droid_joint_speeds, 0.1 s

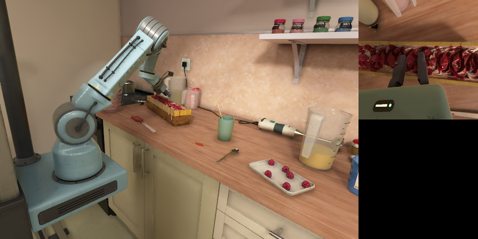R joints 12 42 55 106 -118 60 -91, 646 198 1040, 74 -6 -67, -8 -100 0, 25. Torso joints 532. Base. Camera -147 -660 1269, 69 66 -31, 70 -71 5

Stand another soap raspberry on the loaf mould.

[0.41, -0.23, 0.00, 0.42, -0.01, -0.01, 0.31, 0.66, 0.005, 0.000, 0.000, 0.00]
